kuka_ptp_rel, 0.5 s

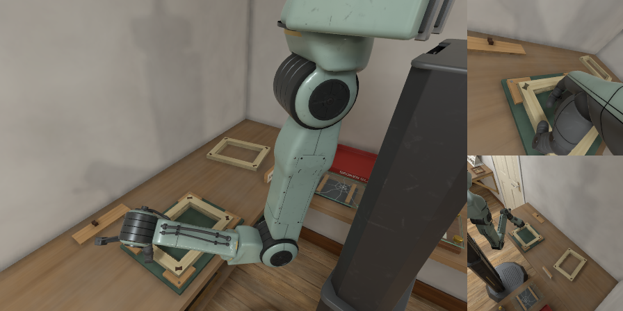R joints -53 -2 117 -40 -112 81, 402 219 60, 3 4 -100, 72 -69 -1, 18, tips 22 30 128, 23 82 131, 8 52 90, -13 48 80. Torso joints 728. Base. Camera -113 414 720, 57 -62 -54, -73 -68 1

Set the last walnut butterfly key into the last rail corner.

PTP_REL {A1 -0.12, A2 -0.08, A3 0.14, A4 -0.07, A5 -0.08, A6 0.06}
SET_base({forward 54.7, left 0.0, turn_left 0.06})
